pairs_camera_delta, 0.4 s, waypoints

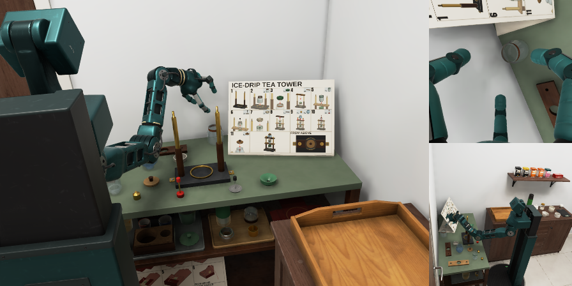R -38 -169 1415, 48 49 73, -65 75 -8, 89, tips 0 -53 152, 46 26 152, -46 26 152. Base. Camera 743, -7 -88 -47

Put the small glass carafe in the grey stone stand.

position x=+33 y=-7 z=+61 rotation rx=+3.2 ry=+5.7 rz=-13.0 thumb thumb_x=+0 thumb_y=+0 thumb_z=+0 index index_x=+0 index_y=+0 index_z=+0 middle middle_x=+0 middle_y=+0 middle_z=+0 | base forward=+0 left=+0 turn_left=+0.0
